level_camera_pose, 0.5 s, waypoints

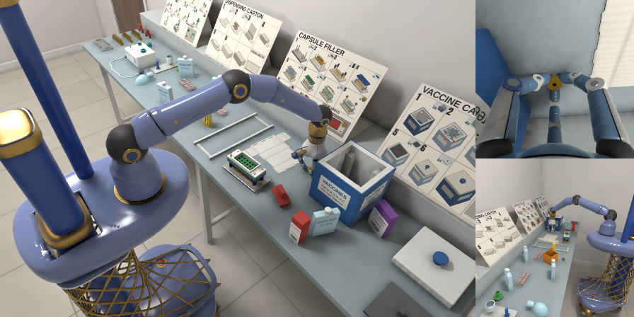R 279 884 860, 2 100 0, 0 0 100, 18, tips 0 -17 145, 15 9 145, -15 9 145. Base. Camera 906, 0 69 72, 100 0 0
R570721465502600500500500600018t500500500i500500500m500500500 B500500500

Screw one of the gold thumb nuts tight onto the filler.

R567704465514599505496496600004t500515493i482489489m518489490
